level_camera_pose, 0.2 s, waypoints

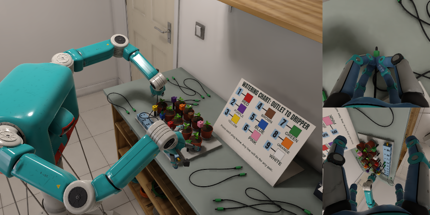R 61 754 797, 29 76 58, -94 12 31, 126, tips 0 -73 123, 72 0 123, 0 72 123, -72 0 123. L -26 933 1434, -4 73 68, 66 -49 57, 2, tips 0 6 119, 4 0 118, 0 -9 121, -10 0 121. Base. Camera 1003, 0 59 81, 100 0 0
R515689449529576558406512531126t500500500i500500500m500500500r500500500 L494733608496573568566451557002t500500500i500500500m500500500r500500500 B500500500

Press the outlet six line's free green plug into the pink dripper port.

L487721602503576565553443563000t500489492i481500486m500525481r525500481
